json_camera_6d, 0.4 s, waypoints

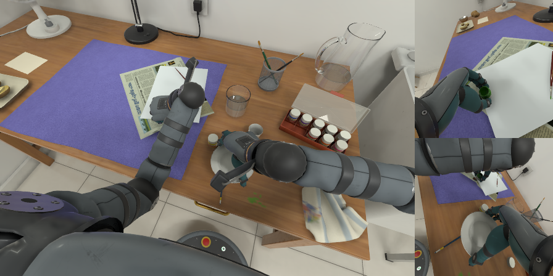R 65 64 505, 0 53 85, -39 -78 49, 96, tips 15 -18 120, 21 110 122, 4 110 123, -12 107 122, -28 103 103. L -127 -85 636, 6 21 98, 99 13 -8, 23, tips 14 -27 125, 24 -64 126, 7 -66 126, -10 -41 61, -21 -40 55. Camera 1282, 0 -53 -85
{"right": {"position": [0.065, 0.064, 0.505], "rotation": [-0.920, 0.334, -0.204, -0.392, -0.779, 0.489], "gripper": 0.096, "thumb": [0.015, -0.018, 0.120], "index": [0.021, 0.110, 0.122], "middle": [0.004, 0.110, 0.123], "ring": [-0.012, 0.107, 0.122], "little": [-0.028, 0.103, 0.103]}, "left": {"position": [-0.127, -0.085, 0.636], "rotation": [0.148, -0.968, 0.201, 0.987, 0.134, -0.085], "gripper": 0.023, "thumb": [0.014, -0.027, 0.125], "index": [0.024, -0.064, 0.126], "middle": [0.007, -0.066, 0.126], "ring": [-0.010, -0.041, 0.061], "little": [-0.021, -0.040, 0.055]}}

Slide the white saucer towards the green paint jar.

{"right": {"position": [0.065, 0.064, 0.505], "rotation": [-0.920, 0.334, -0.204, -0.392, -0.779, 0.490], "gripper": 0.096, "thumb": [0.012, -0.011, 0.121], "index": [0.020, 0.103, 0.125], "middle": [0.004, 0.108, 0.123], "ring": [-0.011, 0.101, 0.123], "little": [-0.028, 0.103, 0.103]}, "left": {"position": [-0.127, -0.084, 0.637], "rotation": [0.150, -0.968, 0.201, 0.987, 0.135, -0.086], "gripper": 0.010, "thumb": [0.015, -0.034, 0.123], "index": [0.024, -0.061, 0.126], "middle": [0.007, -0.061, 0.124], "ring": [-0.010, -0.040, 0.061], "little": [-0.021, -0.040, 0.055]}}
